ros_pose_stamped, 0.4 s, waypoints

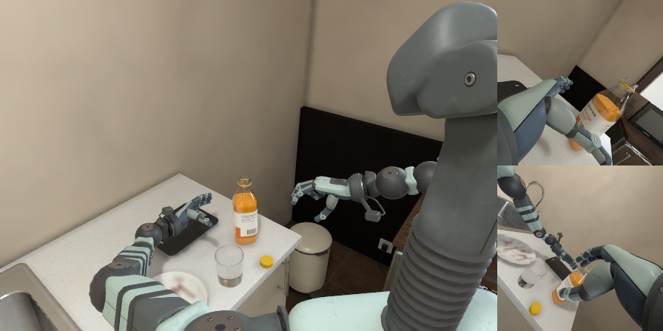R 468 3 266, 12 51 -85, 45 74 50, 56, tips 13 5 105, 20 74 105, 5 74 105, -8 34 55. L 643 234 143, 1 -100 -8, -100 -1 1, 81, tips 13 31 89, 18 -110 90, 3 -111 91, -11 -111 87. Camera -148 202 764, 86 -8 -51, -10 -100 0
right_pose: {position: {x: 0.4680, y: 0.0027, z: 0.2659}, orientation: {x: -0.242, y: -0.932, z: -0.270, w: 0.004}}
right_gripper: {position: 0.0556}
right_thumb: {thumb_x: 0.0129, thumb_y: 0.0055, thumb_z: 0.1045}
right_index: {index_x: 0.0203, index_y: 0.0735, index_z: 0.1055}
right_middle: {middle_x: 0.0051, middle_y: 0.0739, middle_z: 0.1053}
right_ring: {ring_x: -0.0084, ring_y: 0.0336, ring_z: 0.0555}
left_pose: {position: {x: 0.6432, y: 0.2336, z: 0.1434}, orientation: {x: 0.525, y: -0.513, z: 0.481, w: 0.480}}
left_gripper: {position: 0.0806}
left_thumb: {thumb_x: 0.0127, thumb_y: 0.0312, thumb_z: 0.0891}
left_index: {index_x: 0.0176, index_y: -0.1104, index_z: 0.0900}
left_middle: {middle_x: 0.0032, middle_y: -0.1108, middle_z: 0.0909}
left_ring: {ring_x: -0.0107, ring_y: -0.1115, ring_z: 0.0872}

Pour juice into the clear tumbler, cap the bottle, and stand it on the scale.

right_pose: {position: {x: 0.4710, y: 0.0297, z: 0.2378}, orientation: {x: -0.162, y: -0.967, z: -0.182, w: -0.078}}
right_gripper: {position: 0.0555}
right_thumb: {thumb_x: 0.0129, thumb_y: 0.0053, thumb_z: 0.1045}
right_index: {index_x: 0.0196, index_y: 0.0738, index_z: 0.1055}
right_middle: {middle_x: 0.0052, middle_y: 0.0737, middle_z: 0.1053}
right_ring: {ring_x: -0.0086, ring_y: 0.0330, ring_z: 0.0561}
left_pose: {position: {x: 0.6429, y: 0.2241, z: 0.1127}, orientation: {x: 0.509, y: -0.494, z: 0.501, w: 0.496}}
left_thumb: {thumb_x: 0.0120, thumb_y: 0.0309, thumb_z: 0.0895}
left_index: {index_x: 0.0175, index_y: -0.1104, index_z: 0.0899}
left_middle: {middle_x: 0.0033, middle_y: -0.1109, middle_z: 0.0908}
left_ring: {ring_x: -0.0106, ring_y: -0.1115, ring_z: 0.0872}
